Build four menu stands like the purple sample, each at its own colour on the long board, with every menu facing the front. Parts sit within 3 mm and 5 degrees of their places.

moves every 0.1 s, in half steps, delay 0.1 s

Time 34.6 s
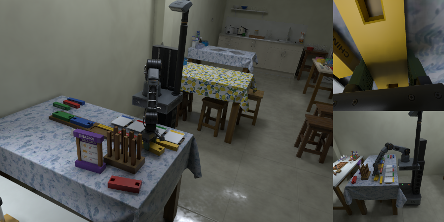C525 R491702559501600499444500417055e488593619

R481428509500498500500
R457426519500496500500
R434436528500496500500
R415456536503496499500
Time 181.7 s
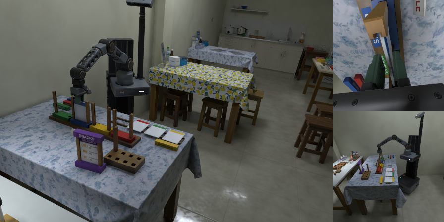C525 R370661613499600499457499410018e399580686

hold
R500484500
R500468500500500500540
R502450499498500501540
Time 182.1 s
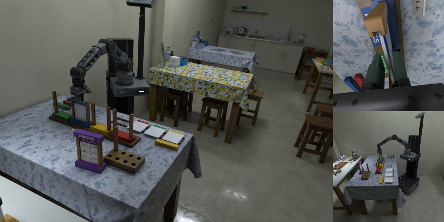C525 R370658613499600499457499410018e399578686

R507442502495500504540
R526448507490500506540
R550460512484498508540
R577478521478498511536
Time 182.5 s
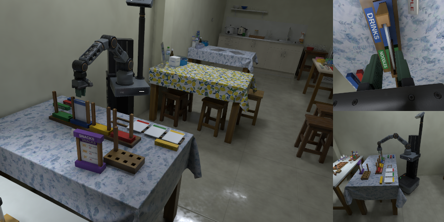C525 R373649614496600494458493410030e402573690

R596492526473500513500
R606504529471500514500
R608512528469500514500
R603518528471500514500
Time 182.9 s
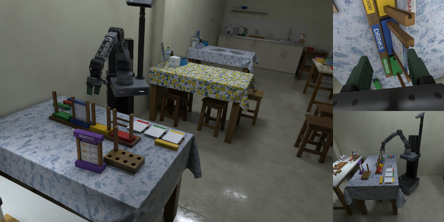C525 R393647619486596475460471413061e413560702

R602518529471500514500
R595518527474500510500
R582518523478500509500
R570518520480500508500
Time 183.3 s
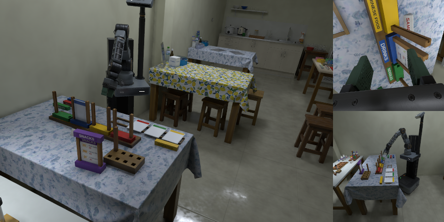C525 R413651625478587456463451421061e423554711

R569518518480500508500
R575518520478500509500
R579520520477502511500
R589526523473502513500
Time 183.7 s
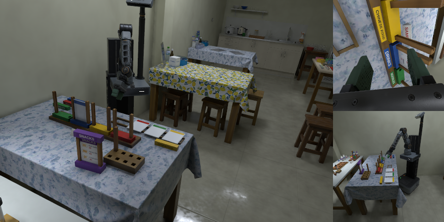C525 R428655630472578444467438429061e429554713

R596530526470500512500
R602536529468498512500
R599540528468500512500
R596546526468500512500
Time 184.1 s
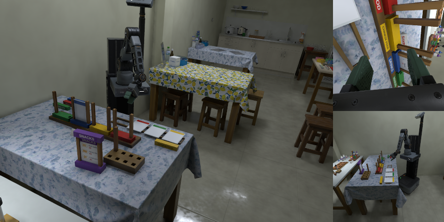C525 R451663636465559428475419446061e447560707

R594552525471500514500
R586562526471500514500
R576572524471500514500
R559580520471500514500
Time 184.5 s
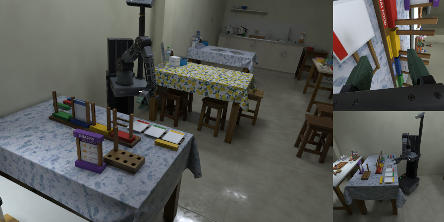C525 R467673641460541418483409463061e463572703

R542580514475500512500
R522564506481500507500
R507542502489498504500
R500520500494498502500
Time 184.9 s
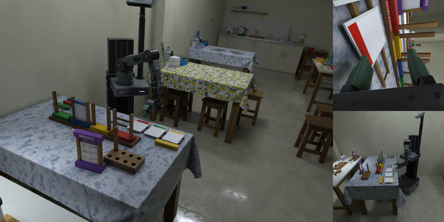C525 R475688643457524413490403479061e479593700

R500508500498500501500
hold
hold
R499510498
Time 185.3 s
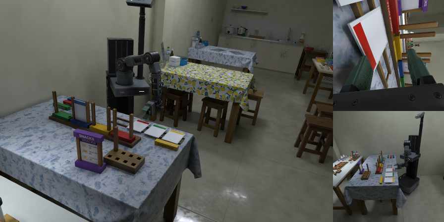C525 R475690643457522412490402480061e481597699

R501522497
R502528495
R501526491
R497518486502498499500
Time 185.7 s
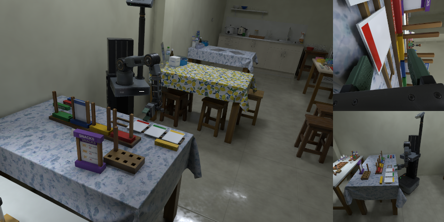C525 R476694642457522412490402480061e482600698

R493512483
R490504480
R489502478
R489500477
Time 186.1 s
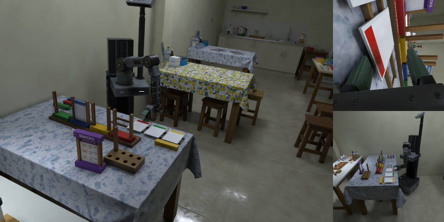C525 R474696639458523412490403479061e480603696

R490500480
R495500487
hold
hold
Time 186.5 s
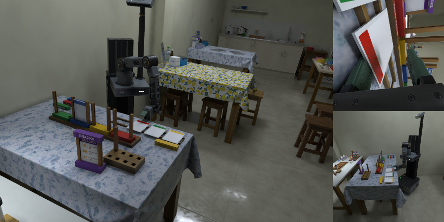C525 R473696635458523412490403479061e478603693

R498500501500500500460
R498500501500500500460
R499500498500500500460
R499500498500500500460
R500500500500500500460
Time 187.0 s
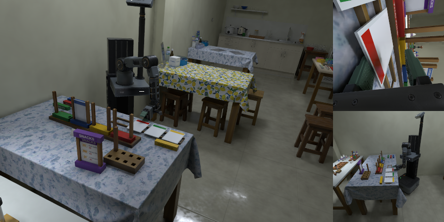C525 R472696635458523412490403479050e478603693

R500500500500500500460
hold
R500500500
hold
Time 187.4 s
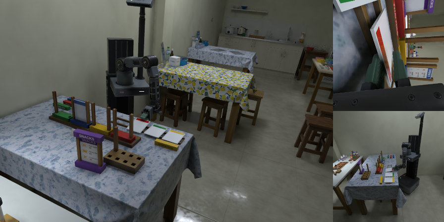C525 R472696635458523412490403479014e478603693

hold
hold
hold
R500486500
R500466500
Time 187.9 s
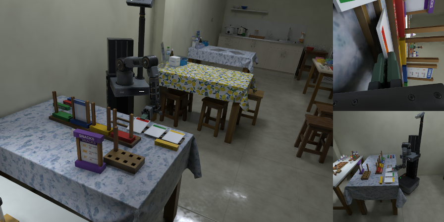C525 R472696635458523412490403479003e478603693

R504440499507504502500
R506422500515510505500
R512406497520514507500
R514398499524514508500
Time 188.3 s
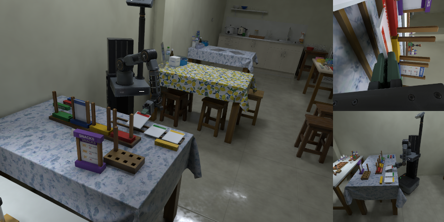C525 R473683635454529416491404472003e475592696

R518394497524514508500
R518394497524514508500
R520394496526516507500
R518392497526516507500
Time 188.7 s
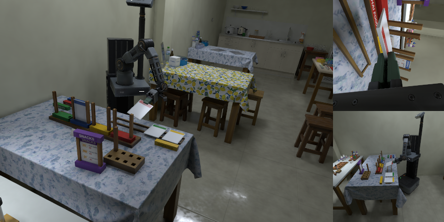C525 R477661635444541428492411456003e468575704

R516394498525514509500
R518394497525514509500
R518394497526514507500
R518394497526514507500
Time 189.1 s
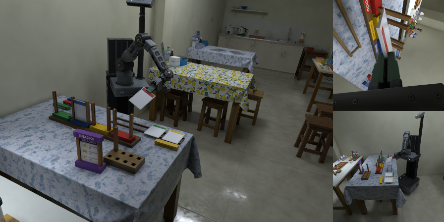C525 R481636634434551445490422438003e462566710

R514402499524514508500
R514412499521512509500
R511434500516508507500
R506458500510506503500
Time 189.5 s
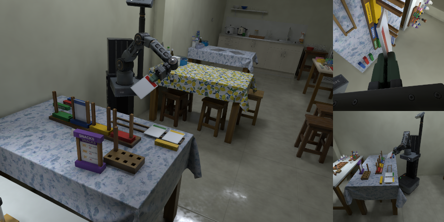C525 R484618634428556460488432428003e461566709

R504482499
R502496499501500502500
hold
hold
